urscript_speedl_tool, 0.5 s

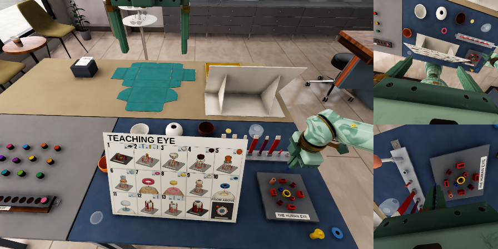R 380 562 319, 2 100 1, -4 1 -100, 4. L -66 154 355, 0 100 -1, 100 0 -3, 110. Base. Camera 660, 0 74 67, 100 0 0

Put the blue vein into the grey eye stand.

speedl(in_tool([-0.046, 0.084, 0.033, 0.00, 0.00, 0.00]), a=5) # right
rq_move(255) # right
speedl(in_tool([0.000, 0.000, 0.000, 0.00, 0.00, 0.00]), a=5) # left
rq_move(0) # left
set_base([0.000, 0.000, 0.000])
